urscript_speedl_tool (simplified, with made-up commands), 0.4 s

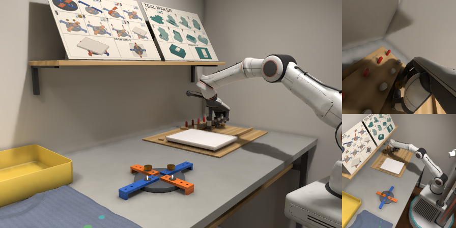R 235 352 1500, 1 100 0, 58 -1 82, 17, tips 24 39 154, 24 93 156, 9 62 105, -14 58 94, -30 56 85. Base. Camera 358, 0 18 98, 100 0 0

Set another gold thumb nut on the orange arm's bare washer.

speedl(in_tool([0.000, 0.001, -0.006, 0.00, 0.00, 0.00]), a=5)
rq_move(233)
set_thumb([0.000, 0.007, 0.000])
set_index([0.000, -0.014, -0.001])
set_middle([0.000, 0.000, 0.000])
set_ring([0.000, 0.000, 0.000])
set_little([0.000, 0.000, 0.000])
set_base([0.000, 0.000, 0.000])
